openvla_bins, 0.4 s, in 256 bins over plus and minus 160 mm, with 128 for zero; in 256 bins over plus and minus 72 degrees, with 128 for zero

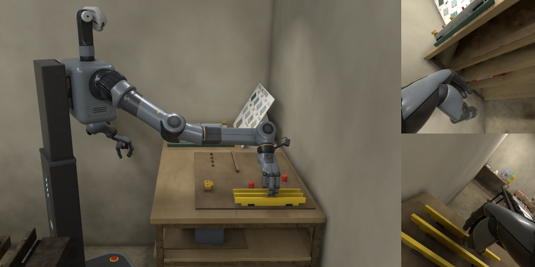R 261 210 1467, -1 95 30, 3 30 -95, 12, tips 17 32 124, 25 61 125, 6 61 124, -13 41 67. L -420 121 2214, -1 95 31, -86 16 -49, 30, tips 17 -24 124, 26 -70 125, 6 -70 125, -13 -41 66. Base. Camera 1597, 1 -95 -31

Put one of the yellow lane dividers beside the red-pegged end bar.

126 134 127 128 129 128 32 128 128 128 128 128 128 128 128 128 128 128 128 128 128 128 128 128 128 80 128 128 128 128 128 128 128 128 128 128 128 128 128 128 128
